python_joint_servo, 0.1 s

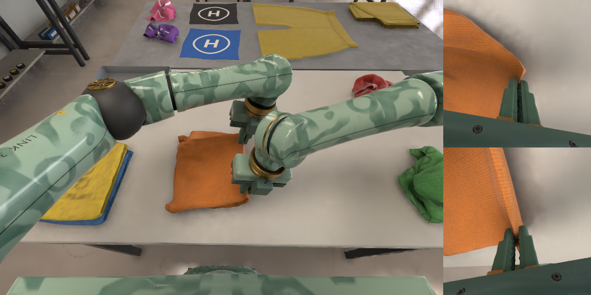R joints 96 31 -107 130 96 -80 125, 336 -62 67, 1 17 -99, 0 -99 -17, 7. L joints 85 -8 -88 65 114 -121 -66, 483 -62 70, -1 17 -99, 0 -99 -17, 3. Torso joints 288. Base. Head 0 56. Camera 157 0 511, 56 0 -83, 0 -100 0
right.servo_j([1.676, 0.537, -1.870, 2.266, 1.672, -1.403, 2.181])
right.gripper.move(0.007)
left.servo_j([1.484, -0.140, -1.529, 1.138, 1.991, -2.104, -1.144])
left.gripper.move(0.003)
torso.move(0.288)
base.move(0.000, 0.000, 0.000)
head.move(-0.001, 0.978)

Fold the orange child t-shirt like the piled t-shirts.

right.servo_j([1.642, 0.586, -1.883, 2.273, 1.625, -1.384, 2.141])
right.gripper.move(0.008)
left.servo_j([1.461, -0.193, -1.536, 1.067, 1.947, -2.084, -1.170])
left.gripper.move(0.002)
head.move(-0.001, 0.979)
